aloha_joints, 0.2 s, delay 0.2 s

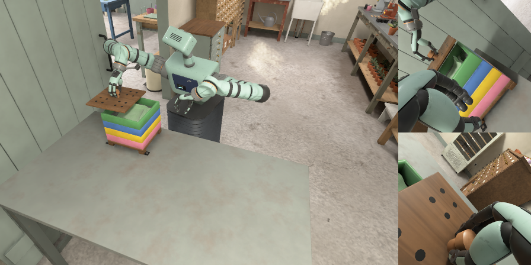R joints 132 66 -80 99 112 -92 82, 601 -124 262, 8 -4 -100, 98 16 7, 16, tips 12 23 104, 18 51 105, 4 52 105. L joints 101 93 -57 112 152 -71 -20, 497 191 220, 16 -15 -97, -15 97 -18, 19, tips 13 -24 104, 17 -55 105, 4 -54 105. Torso joints 111. Base. Camera 1298 698 858, -69 -35 -63, -49 87 4
[1.760, 1.622, -0.993, 1.950, 2.660, -1.243, -0.350, 0.23, 0.013, -0.024, 0.104, 0.017, -0.055, 0.105, 0.004, -0.054, 0.105, 2.300, 1.156, -1.405, 1.736, 1.954, -1.614, 1.438, 0.20, 0.012, 0.023, 0.104, 0.018, 0.051, 0.105, 0.004, 0.052, 0.105, 0.111, 0.000, 0.000, 0.000]

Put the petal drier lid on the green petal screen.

[1.759, 1.623, -0.992, 1.951, 2.660, -1.242, -0.351, 0.23, 0.013, -0.023, 0.104, 0.017, -0.055, 0.105, 0.004, -0.054, 0.105, 2.331, 1.048, -1.424, 1.734, 1.943, -1.629, 1.554, 0.02, 0.014, 0.035, 0.100, 0.017, 0.043, 0.102, 0.004, 0.048, 0.103, 0.111, 0.000, 0.000, 0.000]
